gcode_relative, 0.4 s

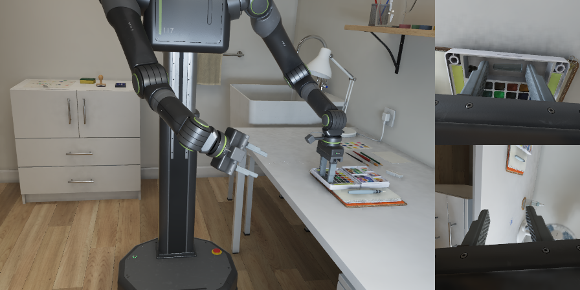R 534 150 188, -20 87 -46, -19 43 88, 51. L 267 498 32, 0 0 -100, -100 -2 0, 52. Camera 1510 -163 562, -93 19 -31, 19 98 5

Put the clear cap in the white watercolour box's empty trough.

T2 G91 G1 X-0.6 Y-0.6 Z48.6
